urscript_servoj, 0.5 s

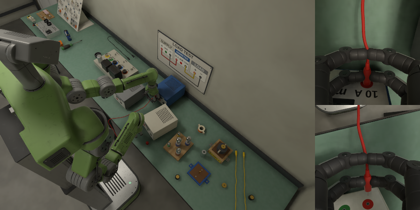R joints -21 -43 55 84 47 -107 -24, 337 -41 34, 4 25 -97, 17 95 26, 0, tips 19 -6 130, 18 5 130, -18 10 129, -18 -10 129. L joints -13 28 30 27 35 -104 -45, 594 68 33, -4 -4 -100, 0 100 -4, 0, tips 19 4 129, 18 -6 129, -18 -10 129, -18 10 129. Torso joints 823. Base. Camera 36 -586 1245, 38 41 -83, 74 -68 0
servoj([-0.3597, -0.7495, 0.9603, 1.4674, 0.8223, -1.8739, -0.4274]) # right
rq_move(255) # right
set_thumb([0.019, -0.006, 0.130]) # right
set_index([0.018, 0.005, 0.130]) # right
set_middle([-0.018, 0.010, 0.129]) # right
set_ring([-0.018, -0.010, 0.129]) # right
servoj([-0.2222, 0.4812, 0.5235, 0.4634, 0.6175, -1.8130, -0.7812]) # left
rq_move(255) # left
set_thumb([0.019, 0.004, 0.129]) # left
set_index([0.018, -0.006, 0.129]) # left
set_middle([-0.018, -0.010, 0.129]) # left
set_ring([-0.018, 0.010, 0.129]) # left
set_torso([0.823])
set_base([0.000, 0.000, 0.0000])

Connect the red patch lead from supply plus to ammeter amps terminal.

servoj([-0.3617, -0.7546, 0.9608, 1.4726, 0.8209, -1.8725, -0.4264]) # right
set_thumb([0.019, 0.017, 0.109]) # right
set_index([0.018, -0.028, 0.097]) # right
set_middle([-0.018, -0.022, 0.100]) # right
set_ring([-0.018, 0.022, 0.101]) # right
servoj([-0.2238, 0.4198, 0.5784, 0.4956, 0.6298, -1.8364, -0.7650]) # left
set_thumb([0.018, -0.017, 0.110]) # left
set_index([0.018, 0.027, 0.098]) # left
set_middle([-0.018, 0.021, 0.101]) # left
set_ring([-0.018, -0.022, 0.101]) # left
set_base([0.001, 0.000, -0.0003])
